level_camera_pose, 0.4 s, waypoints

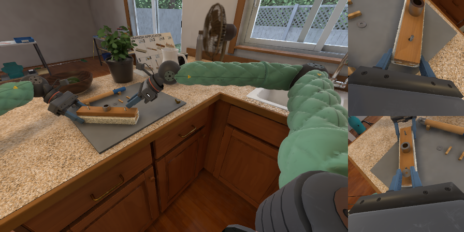R -181 308 532, -80 60 -5, -6 0 100, 23. L -394 377 539, 75 66 -4, -5 0 -100, 65. Base. Camera 405, 0 57 82, 100 0 0
R455577383420560495494500600023 L402594385575566496495500400065 B500500500

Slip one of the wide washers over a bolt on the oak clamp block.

R452577383420560495494500600022 L402594385575566496495500400055
